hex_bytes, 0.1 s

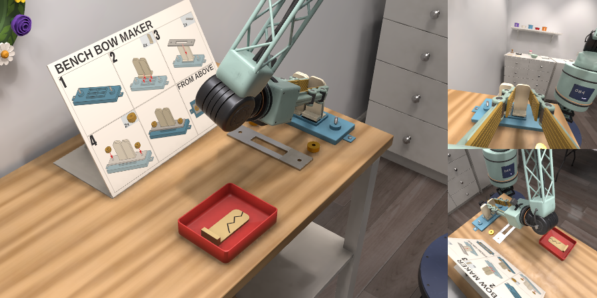R 207 769 1266, 59 35 73, 78 0 -63, 41. Base. Camera 881, 1 60 80, 100 -1 0

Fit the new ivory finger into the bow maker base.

7EC7FB80A800800800D2B800800800
